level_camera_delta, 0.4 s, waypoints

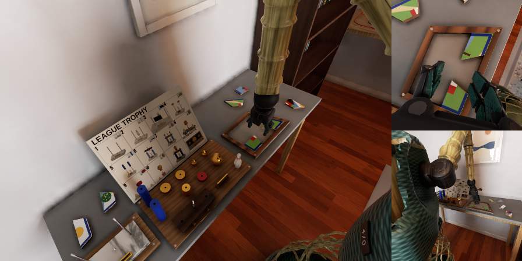R 233 687 629, 10 95 28, 78 10 -62, 64. Camera 755, -6 74 67, 100 8 0

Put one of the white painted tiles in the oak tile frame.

R536488591513456511507
